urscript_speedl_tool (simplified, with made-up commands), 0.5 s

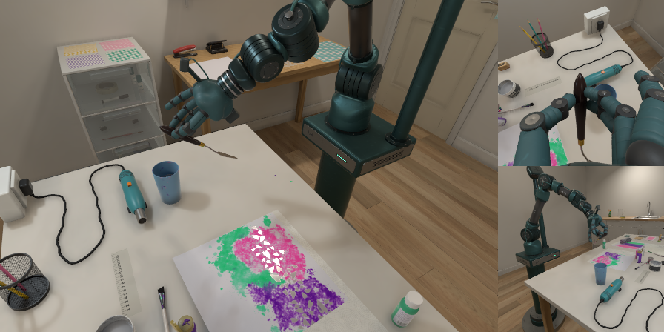R -158 384 600, -76 63 -13, -12 7 99, 12, tips 0 -17 144, 35 78 145, 12 12 146, -12 14 147, -35 78 145. Camera 667, 1 63 77, 100 -2 0

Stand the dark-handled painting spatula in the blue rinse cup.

speedl(in_tool([0.162, 0.093, 0.109, 0.14, 0.96, 0.16]), a=5)
rq_move(255)
set_thumb([0.000, 0.000, 0.000])
set_index([0.000, 0.000, 0.000])
set_middle([0.000, 0.000, 0.000])
set_ring([0.000, 0.000, 0.000])
set_little([0.000, 0.000, 0.000])
